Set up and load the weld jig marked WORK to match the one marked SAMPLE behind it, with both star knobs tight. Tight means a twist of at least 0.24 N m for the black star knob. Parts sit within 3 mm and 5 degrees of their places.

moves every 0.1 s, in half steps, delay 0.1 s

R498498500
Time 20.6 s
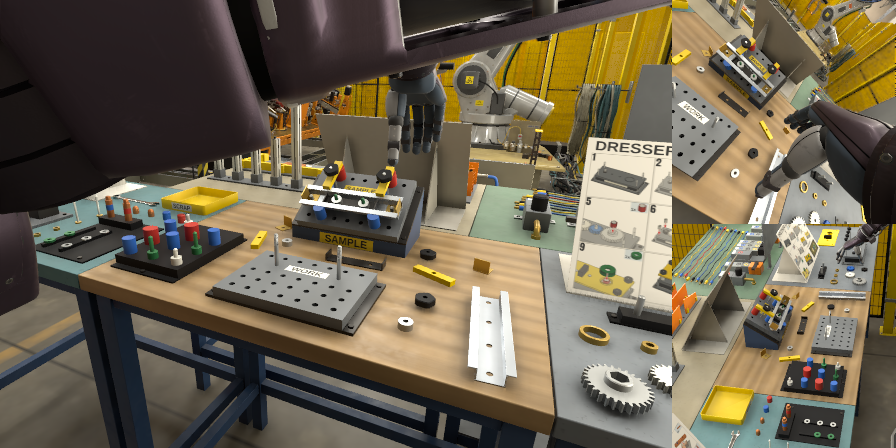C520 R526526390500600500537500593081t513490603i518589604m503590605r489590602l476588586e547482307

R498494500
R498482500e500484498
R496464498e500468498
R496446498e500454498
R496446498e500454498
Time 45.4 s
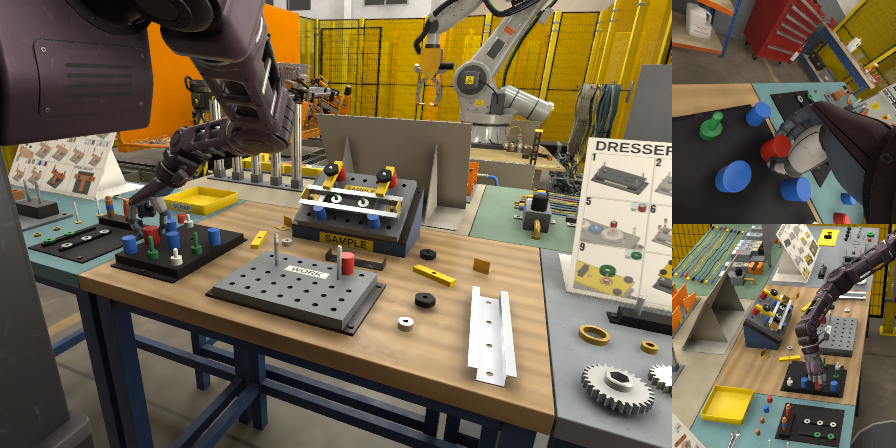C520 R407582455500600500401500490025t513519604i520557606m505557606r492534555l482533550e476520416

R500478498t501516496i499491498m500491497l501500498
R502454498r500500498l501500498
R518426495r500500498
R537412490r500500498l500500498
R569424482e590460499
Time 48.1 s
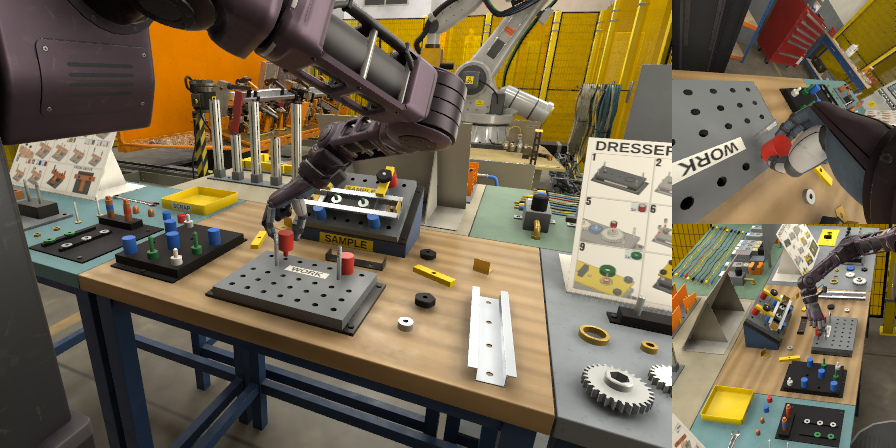C520 R480576436498600500401498489023t513520604i520556605m505556605r492535547l482535543e530513385

R496504502500500502500
R496504500
R498504498
R498506498
R498506500
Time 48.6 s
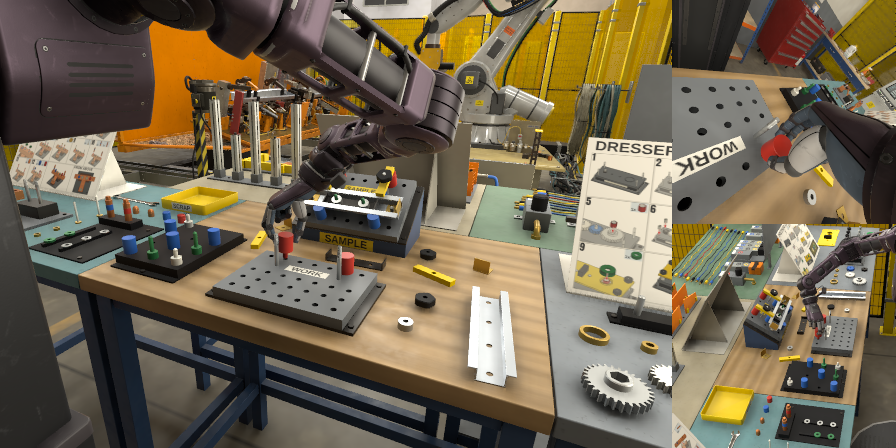C520 R480577437497600499401497489023t513520604i520556605m505556605r492535547l482535543e530514386

R498506500
R498506500
R498508498
R498508498
R498508498
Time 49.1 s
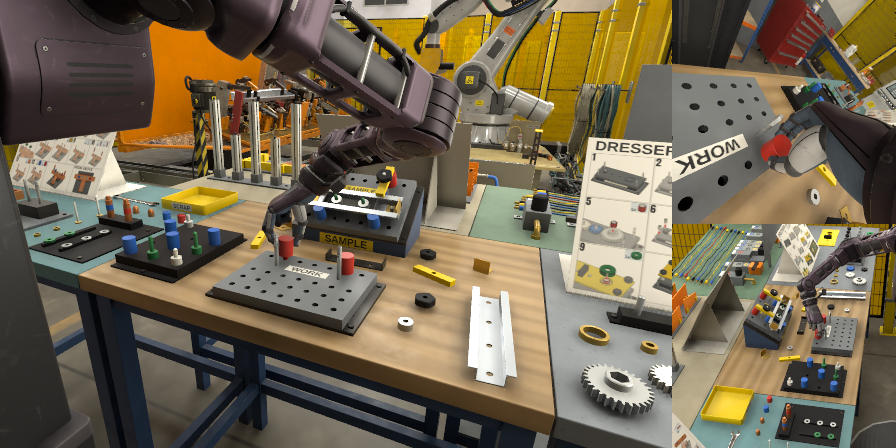C520 R480580437497600499401497489023t513520604i520556605m505556605r492535547l482535543e529515386

R498508500
R498508500
R498506498t502516496m500493498r500501500
R498502498
hold
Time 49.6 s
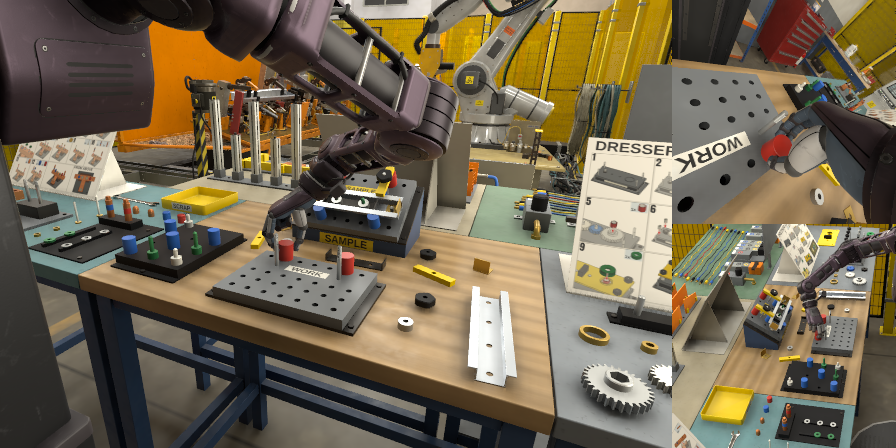C520 R480582437497600500401497489023t513520604i520556605m505556605r492536547l482535543e528516386

hold
R498500498t501508499i499496499m500496499
Rt500499500i500499500m500499500
Rt500498500i500502500m500502500
Rt500496500i500504500m500504500
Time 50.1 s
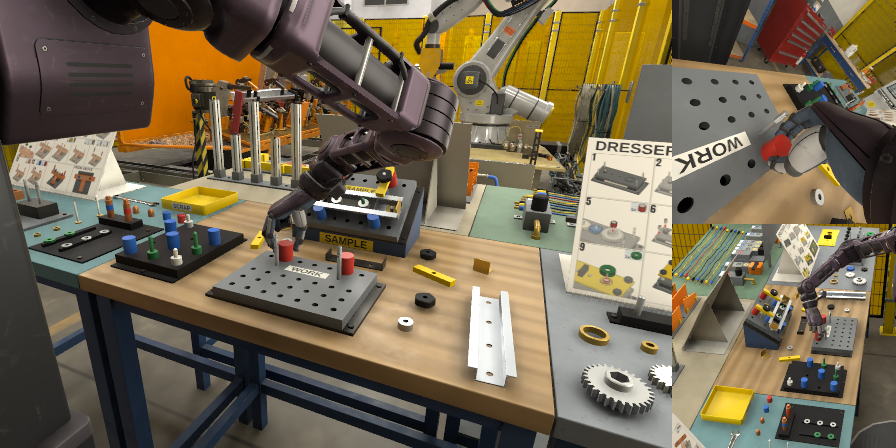C520 R480582437497600500401497489025t513519605i520557606m505557606r492536547l482535543e528516386

Rt500494500i500508500m500508500r500500501l500500501
R498500500t500496500i500506500m500507499r500500503l501498502
Rm500504500r500499503l500498504
Rm500500499r500498505l500499503
Rm500499500r500499503
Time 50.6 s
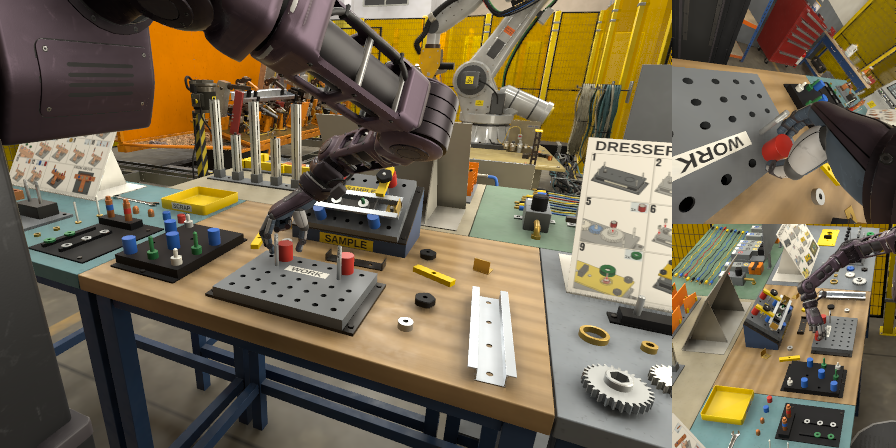C520 R480582437497600499401497489038t512514604i520565606m505565605r492535550l482533546e528516386

Ri500499500r499501503l500500501
R496488500r500500502l500500501
R496470498r500500502l500500501e512480501
R482448497l501500501
R458436492500500498500r500499501l501500501
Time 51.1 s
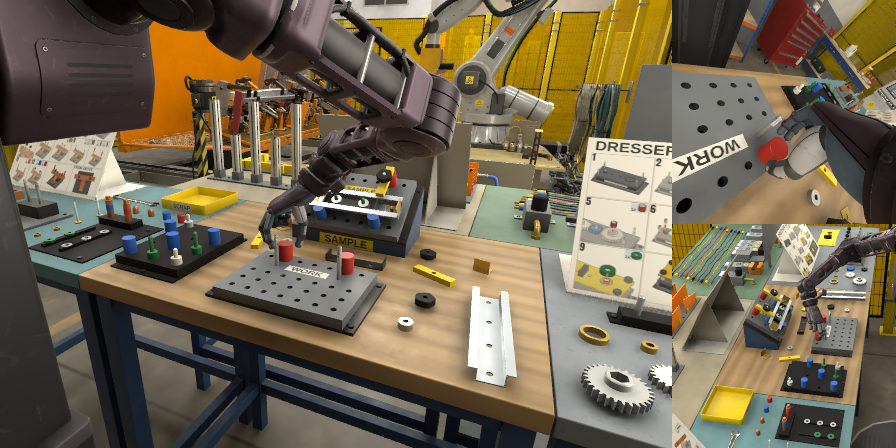C520 R480579437497600500401497489038t512514604i520564606m505564605r492535554l482533548e529515386

R425440490l500500501
R399460488r500499501l500500502
R383484485500500498500
R377500483e457514546
R377510483e449518549
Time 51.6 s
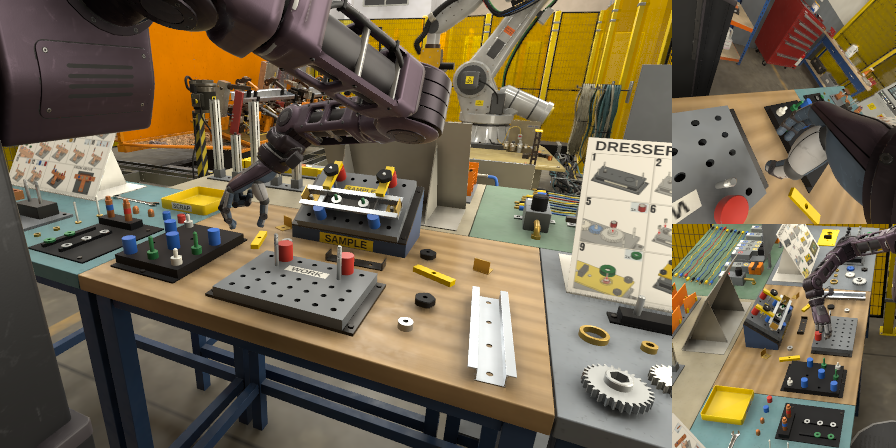C520 R459569434499600500401499489038t512514604i520564606m505564605r492534555l482533550e527511391

R379516485
R385528484500500500500
R393544486
R419556488502500498500
R452562493
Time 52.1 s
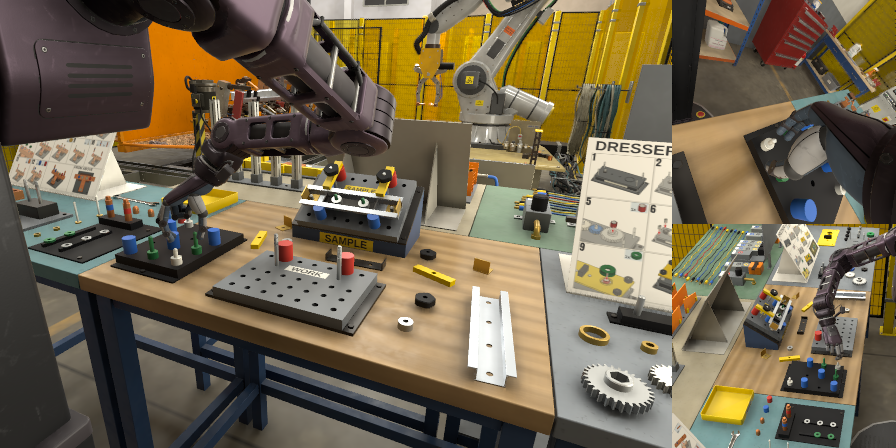C520 R432576431499600499401499489038t512514604i520564606m505564605r492534556l482533550e512518402

R480556495
R496540498
R500522500
hold
hold
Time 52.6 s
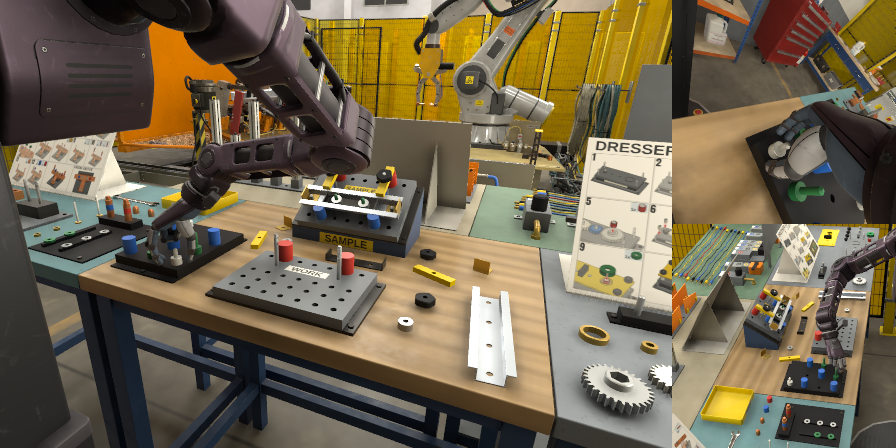C520 R428586430500600500401500489038t512514604i520564606m505564605r492534556l482533550e505525402

hold
Rt500505500i500494500m500495500
hold
Rt500505500i500493500m500495500
Rt500504500i500493500m500495500
Rt500504500i500493500m500495500
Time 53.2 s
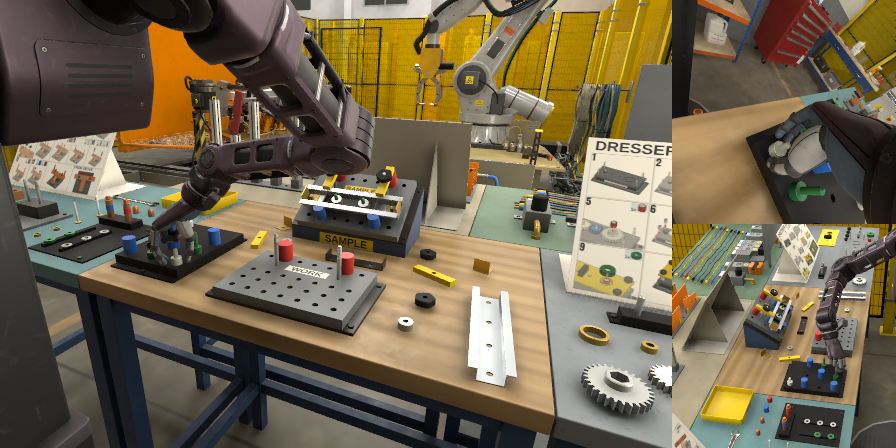C520 R428586430500600500401500489026t513519604i520557606m505559605r492534556l482533550e506525402

Rt500504500i500493500m500495500
Rt500505500i500493500m500495500
Rt500505500i500493499m500495500
Rt500499500i499498499m500495500
Rm500495500
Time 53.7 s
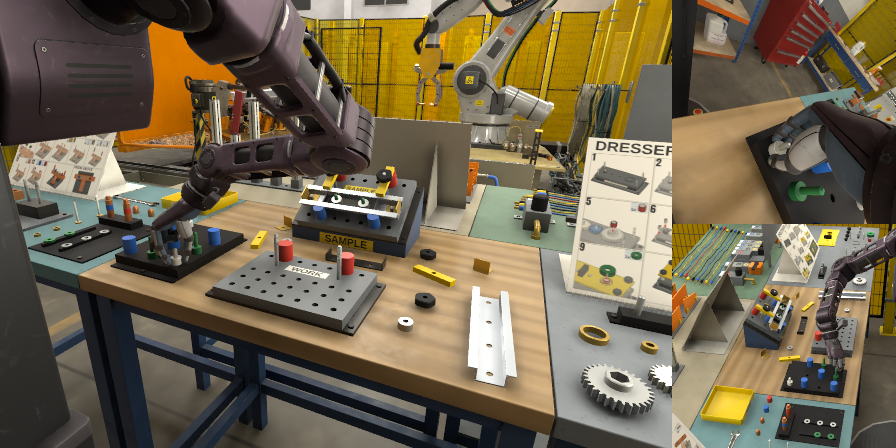C520 R428586430500600500401500489015t512522605i521549606m505551605r492534556l482533550e506525402

Rt500504499i499497499m500499499
Rt501512498i499494499m500499499r500500499l500500499
Rt501517496i499492498m500497498r500500497l500500498
Rt502517495i498491497m500494497l501500498
R498496498l501500498
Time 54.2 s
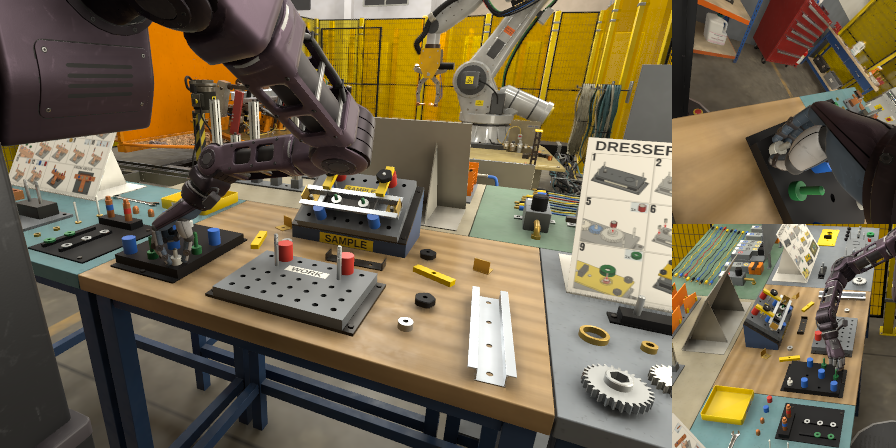C520 R428586430500600500401500489013t512523605i521548606m505550605r492534554l482533549e506525402

R498480498r500500498l501500498
R500458498i498490496r500500498
R516434493r500500498l500500498e534464504
R539424484r500500498l500500498e554454493
R569438472t503517495m499493497r500500498e574456470
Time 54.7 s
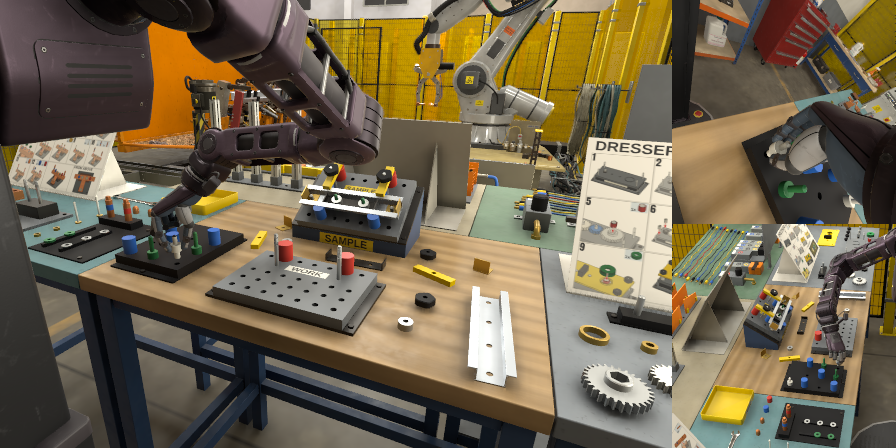C520 R430577430500600500401500489013t512524604i521548606m506549605r492533551l482533546e508521403

R590462461498500502500r500500498l500500498e583466447
R604486456
R606500454
R608510456
R606512456m500494497r500501499l500501499
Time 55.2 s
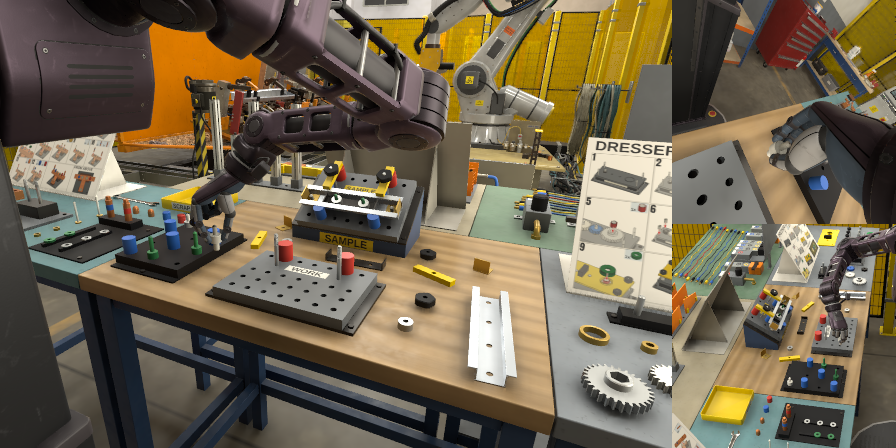C520 R453571420499600500401499489012t512524605i521548606m505549605r492533549l482533544e527513390

R604514456
R606514456500500500500
R608514456
R606514456498500500500r499501500l500501500e533468418
R606512456498500500500e526466424
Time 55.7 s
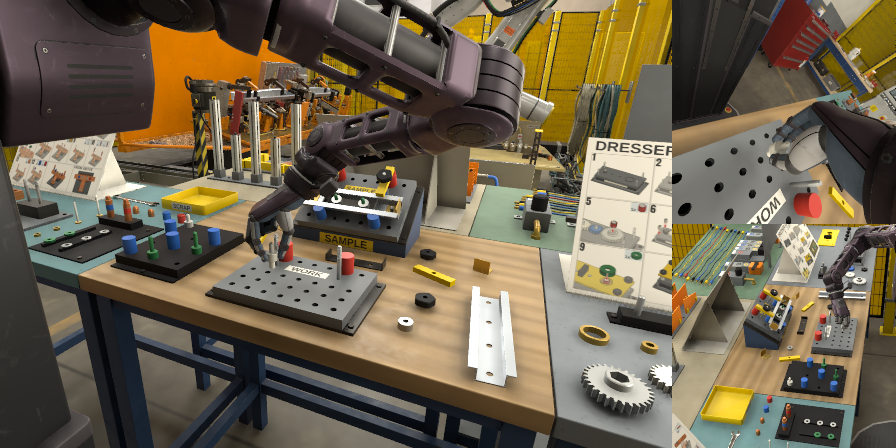C520 R480574409499600501401499489012t512524605i521548606m505549605r492534548l482534543e540508368

R604512458
R594512463500500500500
R580512467r500501499
R559514477
R539516484
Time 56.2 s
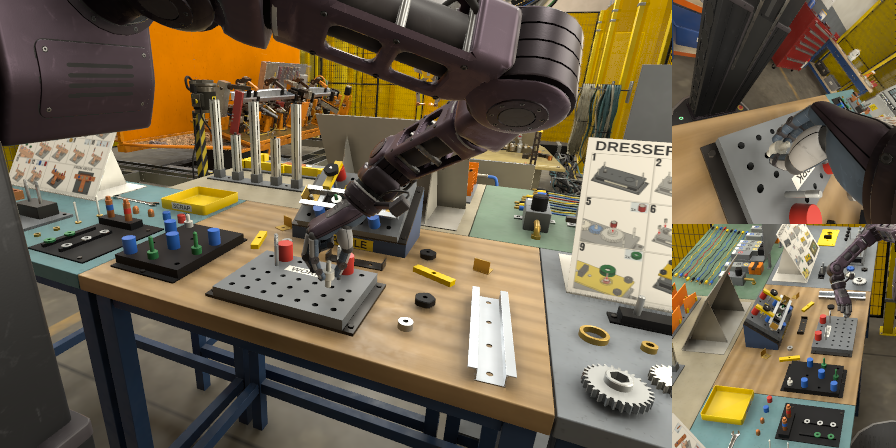C520 R503577400498600500401498489012t512524605i521548606m505549605r491535547l482535543e544502352

R518516491
R506510498
R498506500
R498502500
hold
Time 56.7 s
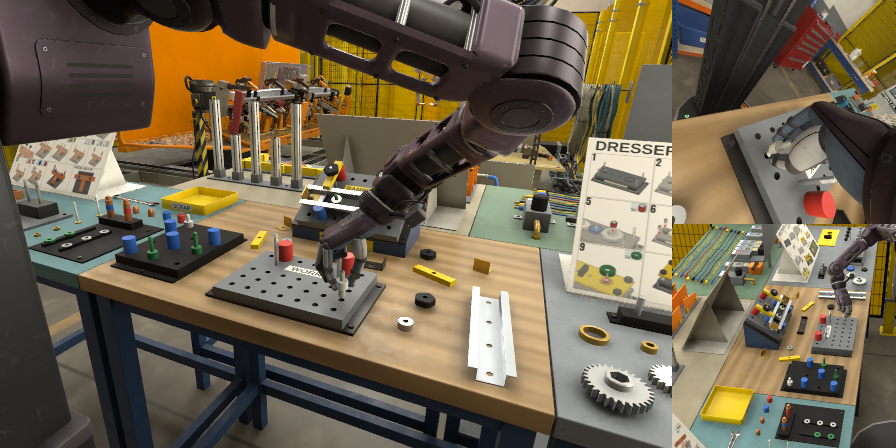C520 R507580398498600500401498489012t512524605i521548606m505549605r491536547l482535543e544502350

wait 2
R498502502498500500500
R498504504
R498506502t504517495
R498508500
R498508500
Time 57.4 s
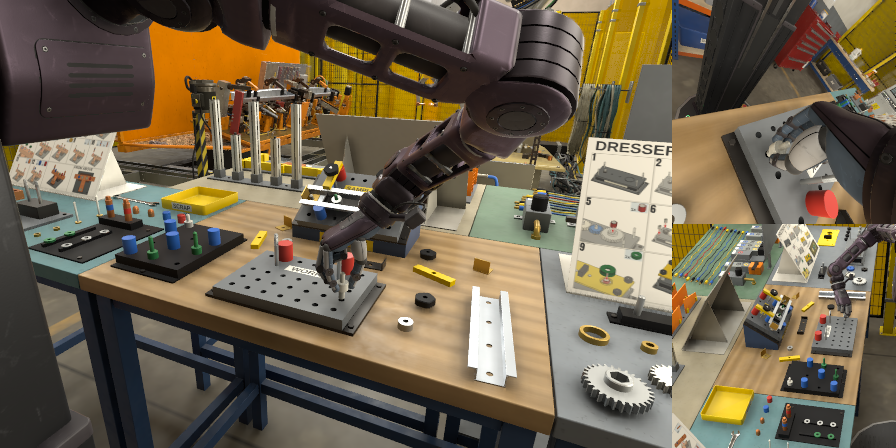C520 R507581399498600499401498489012t512523605i521548606m505549605r491536547l482535543e544502351

R498508500
R498506500
R498508500
R498508500
R498508500
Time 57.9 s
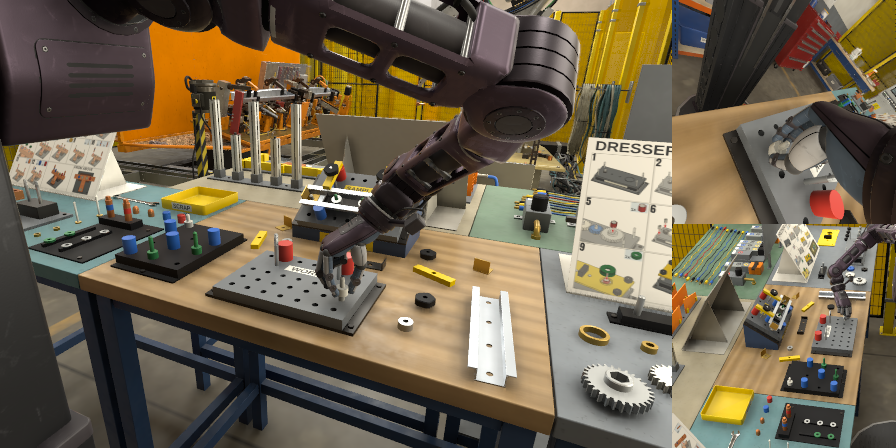C520 R507583399498600499401498489012t512523605i521548606m505549605r491536547l482535543e544504351

R498508500
R498510500
R498510500
hold
R498502500
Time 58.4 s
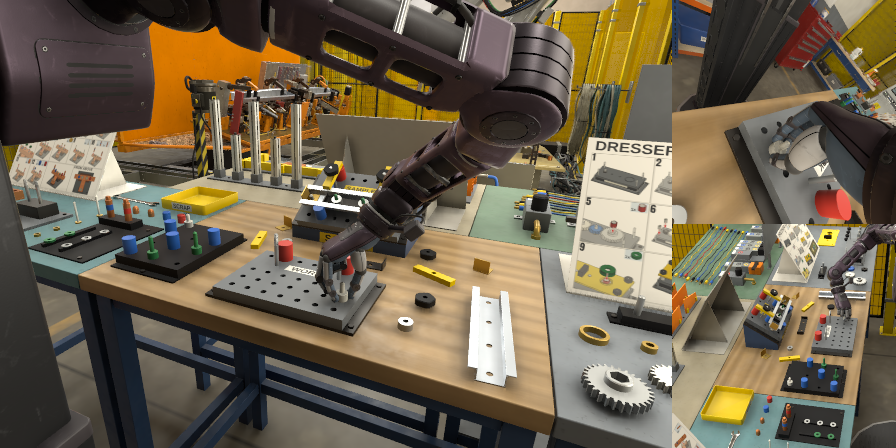C520 R507586399498600499401498489012t512523605i521548606m505549605r491536547l482535543e543505352

hold
hold
Rt501509498i499495498m500497499
Rt500501500i500499500m500499500
Rt500498500i500502500m500502500
Rt500496500i500504500m500504500
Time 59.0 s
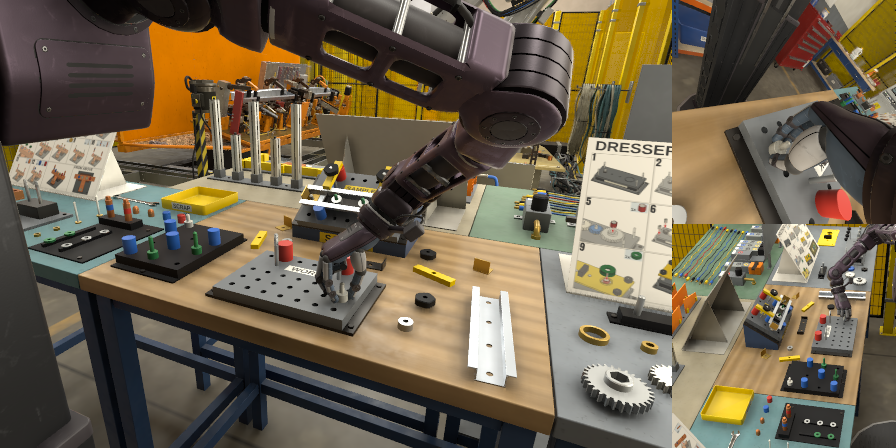C520 R507586399498600499401498489014t512522605i521549606m506550605r491536547l482535543e543505352

Rt500491499i499514499m500511499r500500501l500500501
Rt501491500m500511500r500497503l500500503
Rt501492499i499508499m500507500r500498505l500499503
R498500500t501496500r500499503l501498504
Rt500501500i500499500r500500502l500499503
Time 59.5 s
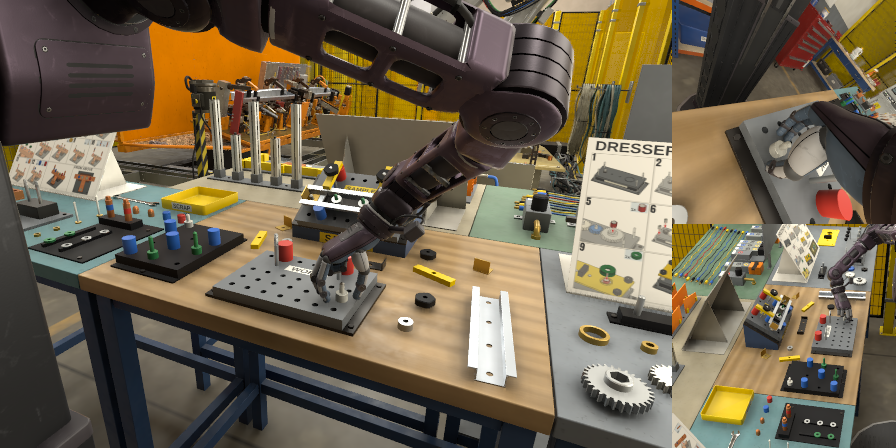C520 R507586399498600499401498489036t513513604i520562605m506561605r492533551l481534546e543505352

Rt500505500r500500502
R498488500
R496470500498502500500t500505500r500500502l501500501
R488446509498504500500r500500502
R473424522500508500500t500501500e510468497
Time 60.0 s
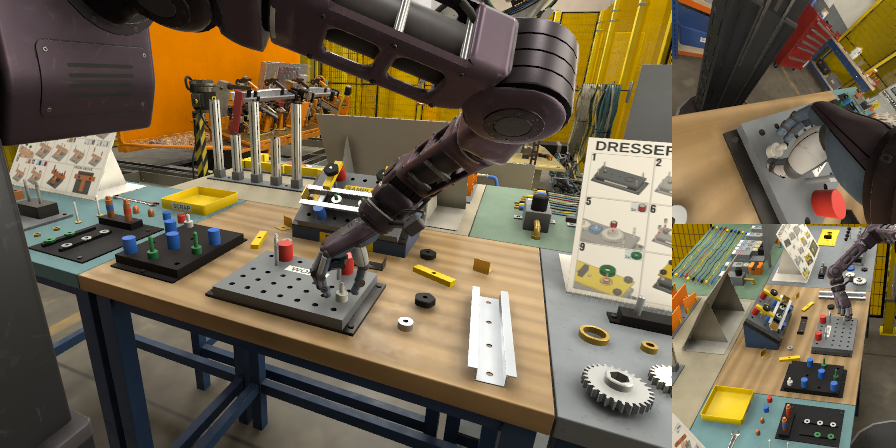C520 R506582399498600499401498490031t513517604i520561605m506561605r492533554l482534549e544504351

R454420541500514500500l500500501e507474514
R433434560500522500500r500500501e502488532
R418454573500526500500l500499501e495504552
R410472579500530500500e490514565
R408486581500530500500e482520577
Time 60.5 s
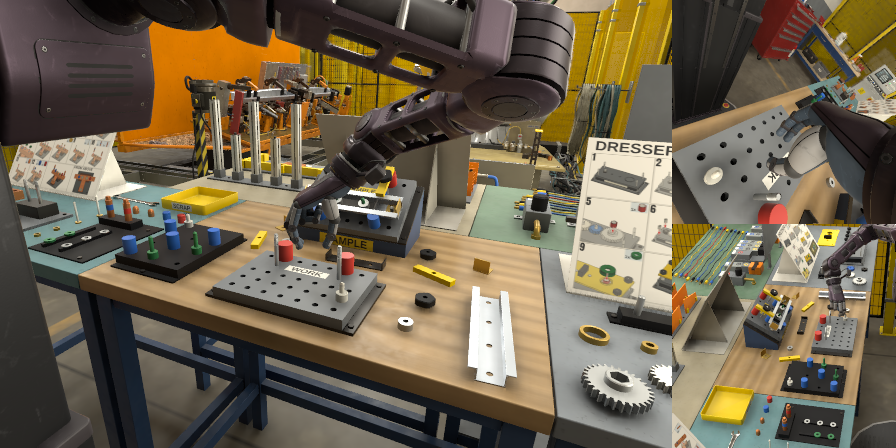C520 R493567411498600499400499505031t513518604i520561605m506561605r492533555l482533550e544500357

R407496583500530500500e477522581
R407500583502530500500
R407502583502532500500
R406502581502532500500
R406504581502532498500
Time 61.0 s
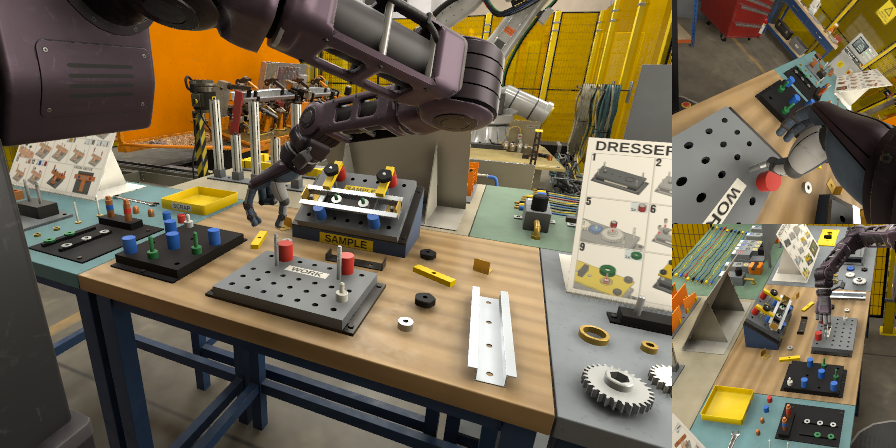C520 R471566431498600499405499530031t513518604i520561605m506561605r492533555l482533550e538505377

R407504583502532498500
R407504583502532498500
R407504583502532500500
R406504581502530500500e416524573
R408504581502530498500e410518569
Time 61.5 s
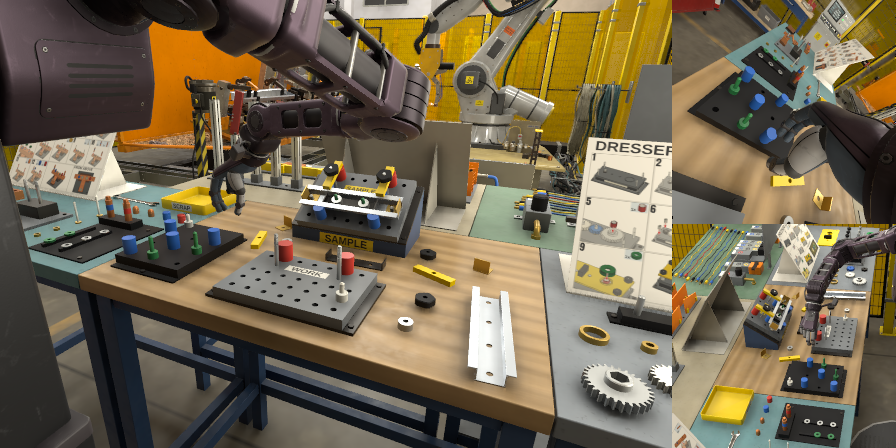C520 R449567451499600499416499554031t513518604i520561605m506561605r492533555l482533550e522512397

R408504583502532498500e403516563
R407508583502532498500
R406516581502532498500
R414532575502528498500
R424554568502526500500
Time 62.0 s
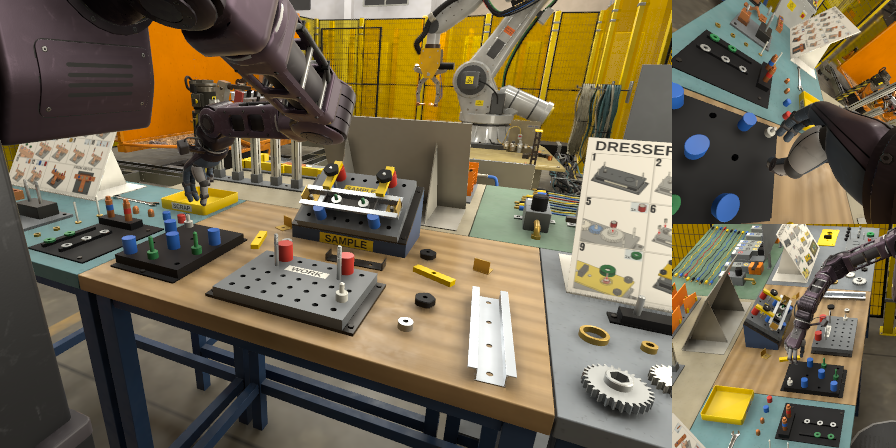C520 R427569471499600499432500573031t513518604i520561605m506561605r492533555l482533550e498516413

R445568551502520500500
R468574528
R488562509502504498500
R500546500
R502526500
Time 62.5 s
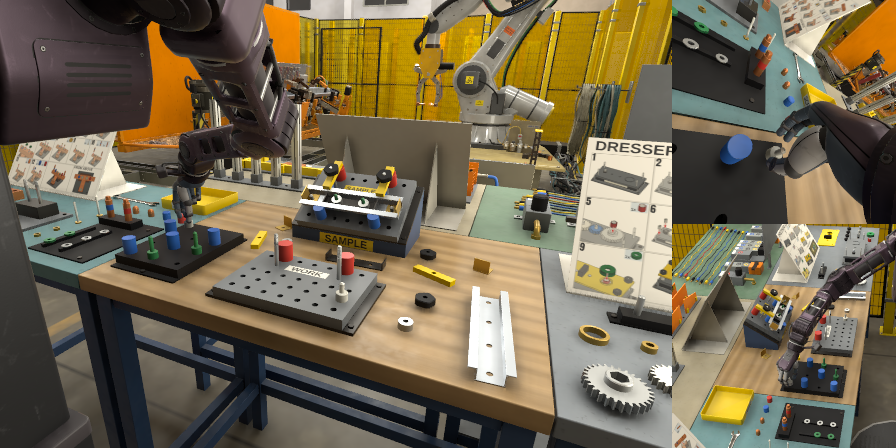C520 R417583480499600499441500580031t513518604i520561605m506561605r492533555l482533550e476522415

hold
hold
hold
R504500498
R506500498
hold
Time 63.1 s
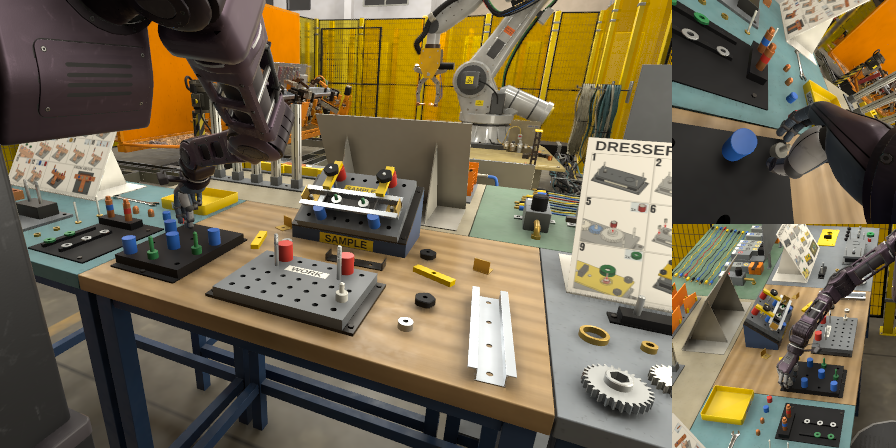C520 R417586480500600500441500580031t513518604i520561605m506561605r492533555l482533550e475523414

R502500498
hold
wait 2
Rt499504500i500495500m500496500
hold
Ri500495500m500496500
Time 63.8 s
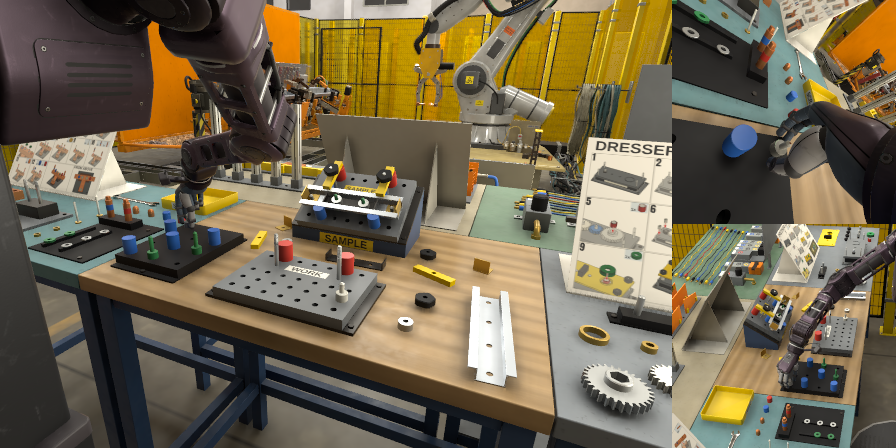C520 R418586480500600500441500580029t513519604i520560605m506560605r492533555l482533550e476523414

Rt500503500i500495500m500496500
Rt500503500i500495500m500496500
Rt500503500i500495500m500496500
Rt500503500i500495500m500496500
Rt500499500i500499500m500496500
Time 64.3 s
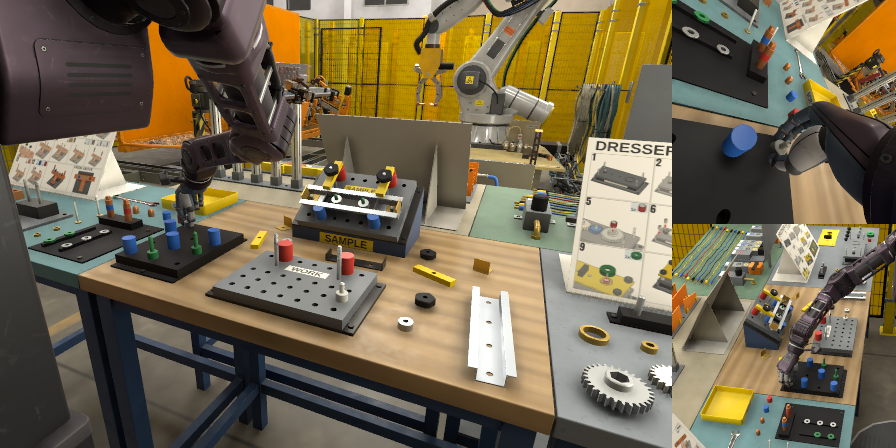C520 R418586480500600500441500580017t512523604i520552605m506554605r492533555l482533550e476523414

Rm500495500
Rt501505499i499497499m500499499
Rt501511497i499494498m499498498r500501498l500500498
Rt501512497i499494498m499498498r500500497l501500498
R498488498m500496498
R498466498r500500498l501501498
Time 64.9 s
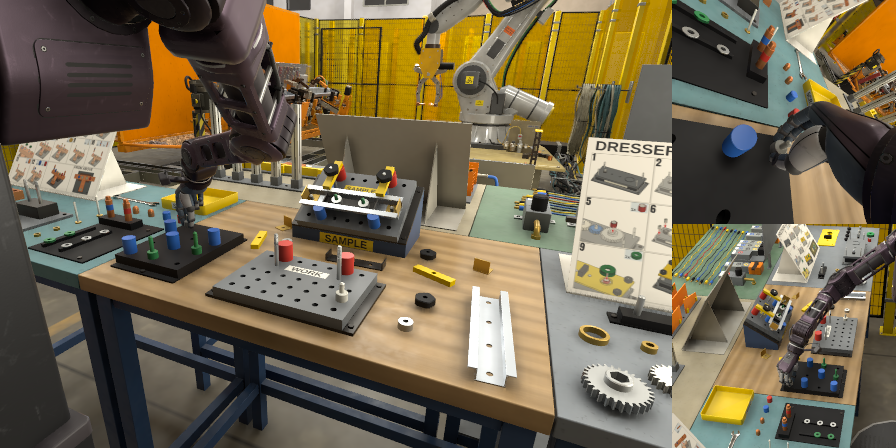C520 R418586480500600500441500580014t512525604i520550605m505552605r492534554l482533549e476523414

R505438490i498494498r500500498e541476512
R517416475500498500500r500500498l500500498e567468508
R535418452500494500500t501511497m499495498r500500498l500500498e590472497
R552436427500490500500t502513497i499493498r500500498e605486478
R565466406500488500500t502514496i499492498m500494498r500500498l500500498e610498460
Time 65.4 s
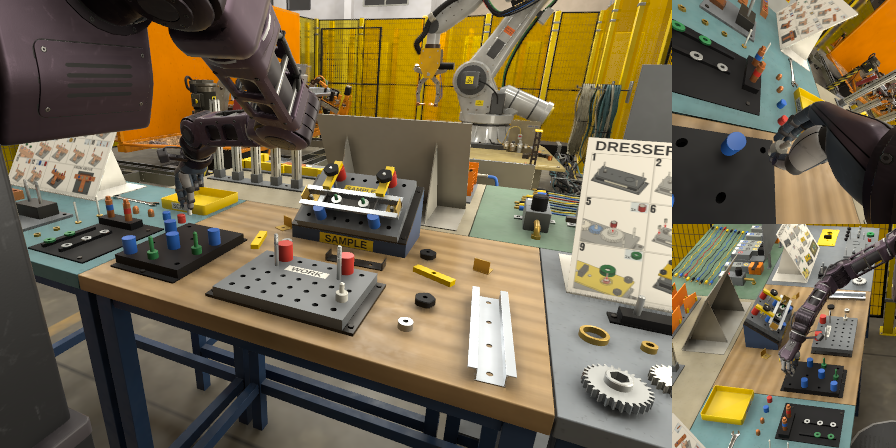C520 R421572476500600500440500580013t512525604i520550605m505551604r492534551l482533546e487518415

R570490398500488500500i499492497m500494498r500501498l500501498e609504446
R572508396498488500500t501513496
R572518396498488500500r500501499
R570522396498488500500
R570524396498486500500
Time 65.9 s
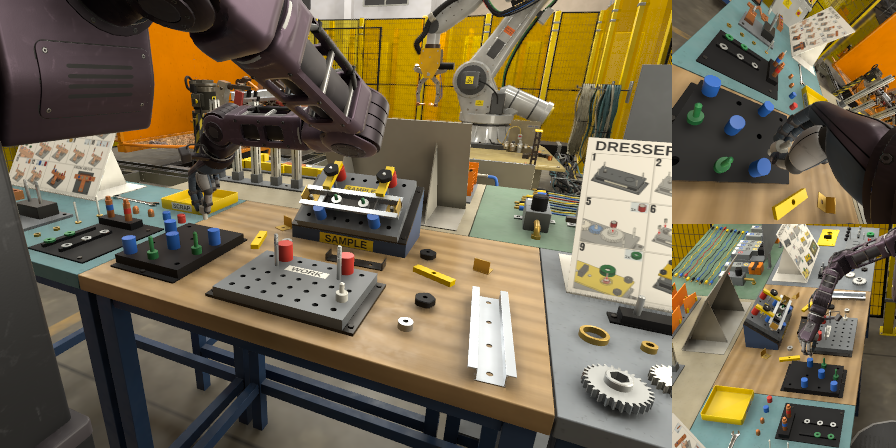C520 R438569453500600502432499574013t512526604i520550605m505551605r492534548l482534544e512519402

R570524398498486502500r500501499l500501499
R570524398498488502500
R567524402498488500500
R561522412500488500500
R548522427500490500500
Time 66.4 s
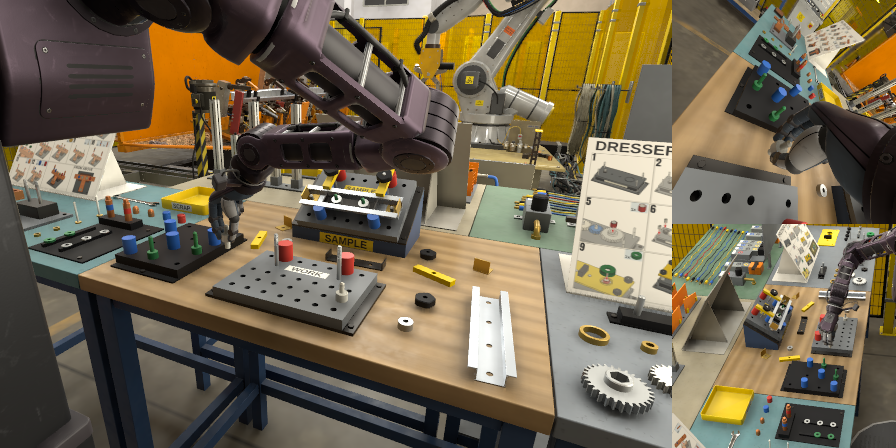C520 R455574429499600501425498567013t512526604i520550605m505551605r492535547l482535543e530519380

R533520448
R518518469498496500500
R507516488
R502510498
R498506500
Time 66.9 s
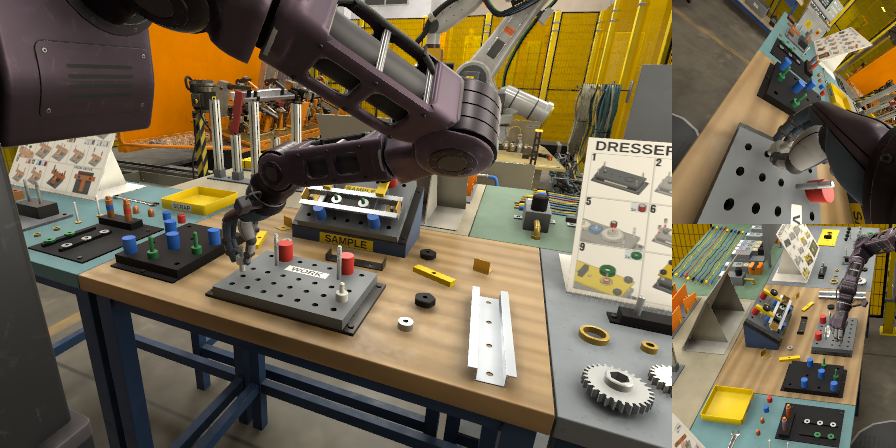C520 R463579418498600501422498563013t512526604i520550605m505551605r492535547l482535543e536516368

hold
hold
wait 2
R498502502500500502500
R498504502
R498506502
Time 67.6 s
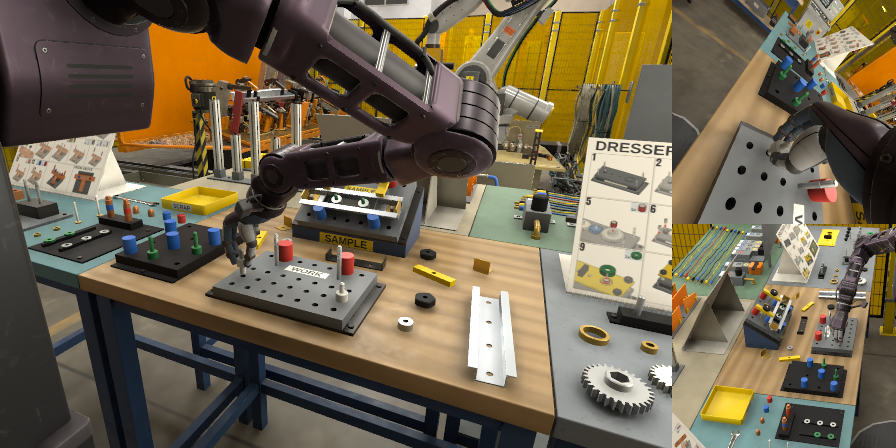C520 R463580418498600501422498563013t512526604i520550605m505551605r492535547l482535543e536517368

R496506500
R496506500
R498508500e500498504
R498508500
R498510500
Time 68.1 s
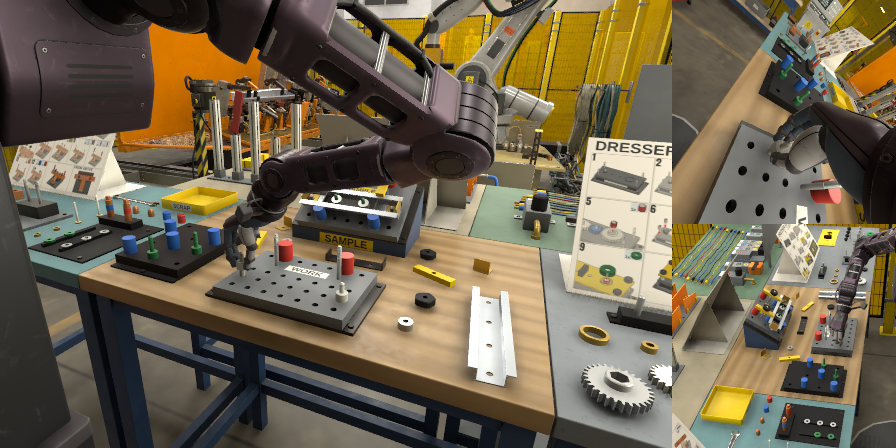C520 R463582418497600501422497563012t512526604i520550605m505551605r492535547l482535543e535517369

R498508500
R498510500
R498508500
R498510500
R498508500
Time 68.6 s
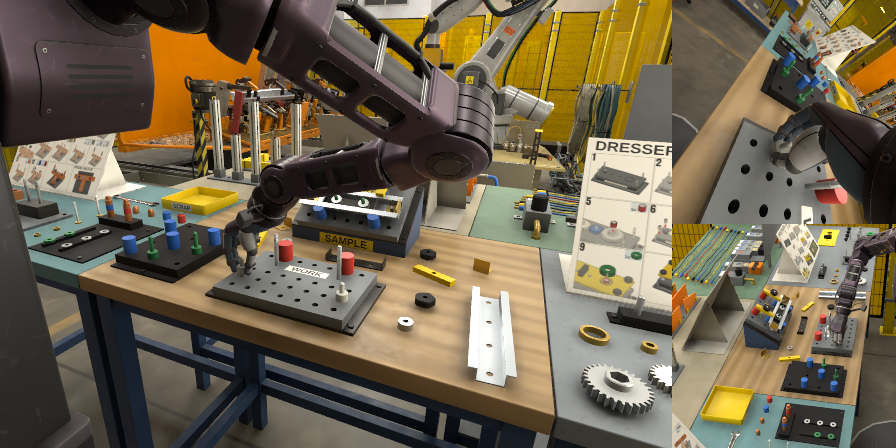C520 R463584418497600501422497563013t512526604i520550605m505551605r492535547l482535543e535518369

R498508498
hold
hold
hold
Rt501507498i499496499m500497499
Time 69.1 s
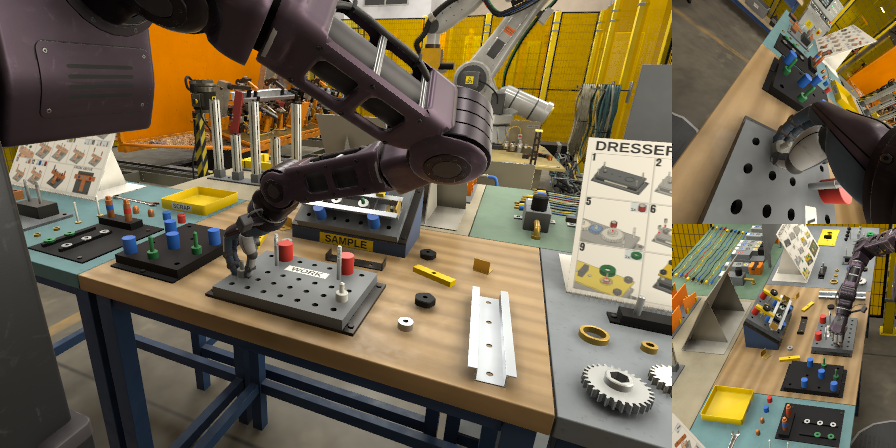C520 R463585418497600501422497563012t512526604i520550605m505552605r492535547l482535543e535519369

Rt500499500i500499500m500499500
Rt500498500i500502500m500502500
Rt500496500i500504500m500504500
Rt500492500i500511500m500509500r500500501l500500501
Rt501491500m500508500r500498503l501497503
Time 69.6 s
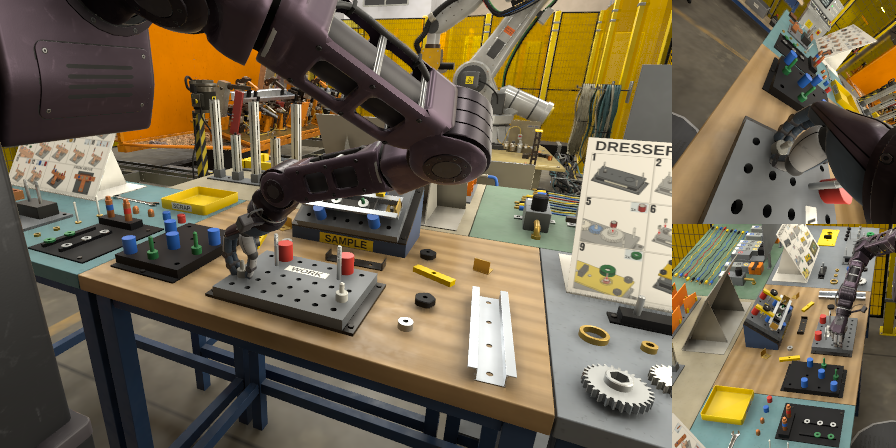C520 R463586418497600501422497563019t511523604i521553605m505555605r492535547l482535543e535519369

Rt501492500m500505500r500499505l500499503
Rt501494500i499502500l501498503
Rr500500502l500500504
Rt501498501r500500502
R498490502
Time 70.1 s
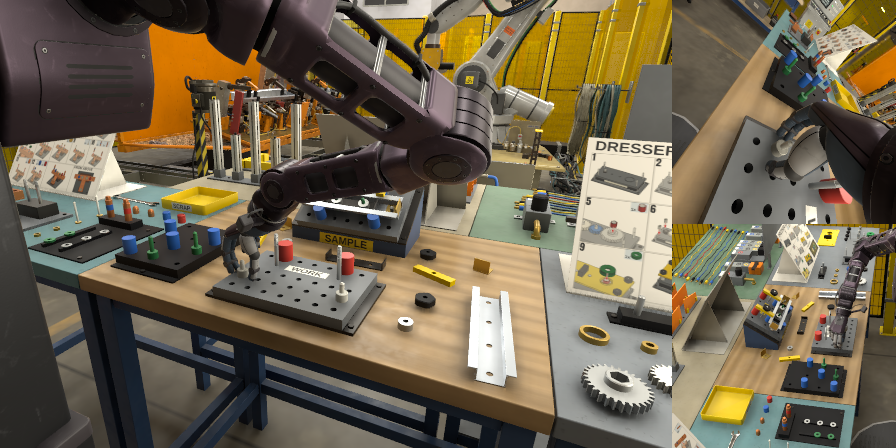C520 R463586418497600501422497563035t513513604i520561605m505561605r492534552l482533548e535519369

R498472502t501500501r500500502l500500501
R492446504t500503500l500500501
R485424511t500504500r500500502
R467416526t499504500
R446422545500500498500
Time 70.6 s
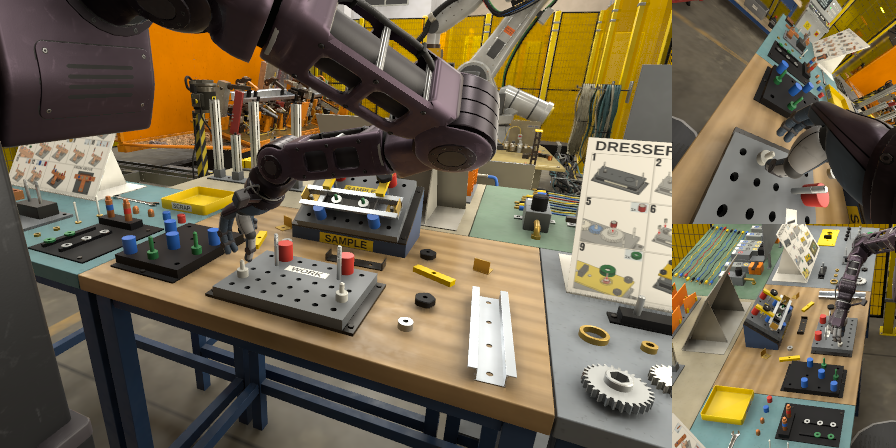C520 R462574419497600501422497563033t513516605i520561605m505561605r492534555l482533550e536515370

R427440560
R416466571498500498500e440506604
R412494575498500498500e427514598
R414520573e421522585
R425548560500500498500
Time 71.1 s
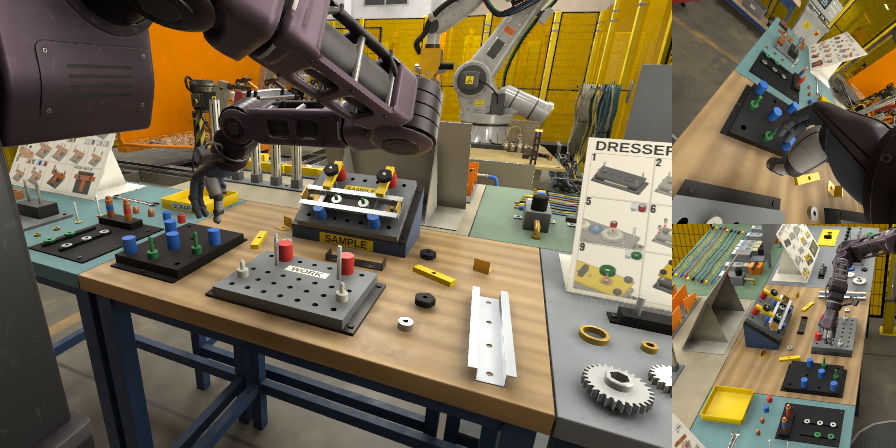C520 R444565435499600500422499563031t512517605i520561605m505561605r492534555l482533550e526515391

R444574543
R465584526
R485578511
R494560502
R500540498
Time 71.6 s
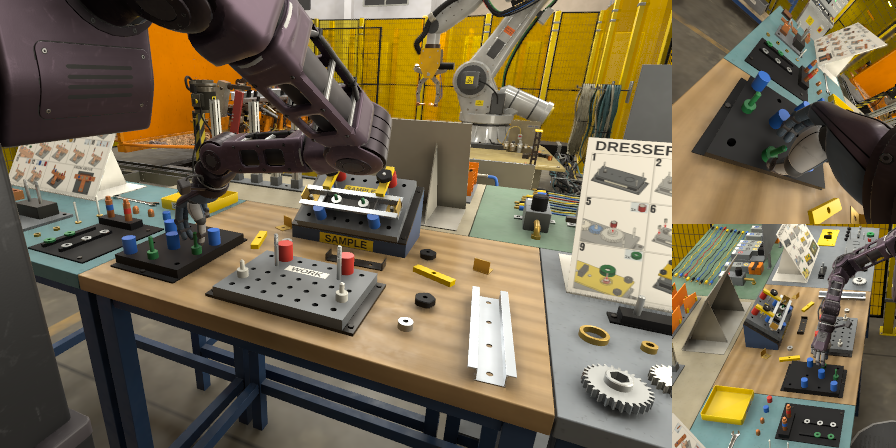C520 R434582443499600499422500563031t512518605i520561605m505561605r492534555l482533550e511524399

R498522500
R498510500
hold
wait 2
R502500500
R504500500
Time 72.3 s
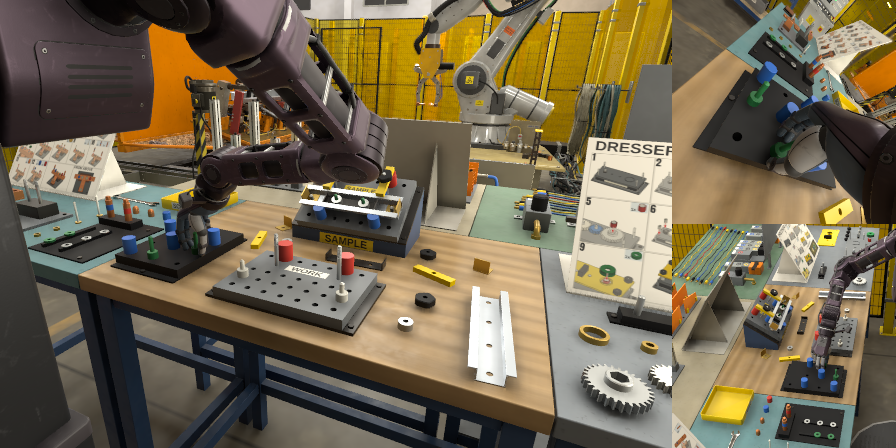C520 R434586443499600500422500563031t512518605i520561605m505561605r492534555l482533550e510527398

hold
hold
hold
Rt500506500i500495500m500495500
hold
Rt500506500i500495500m500495500
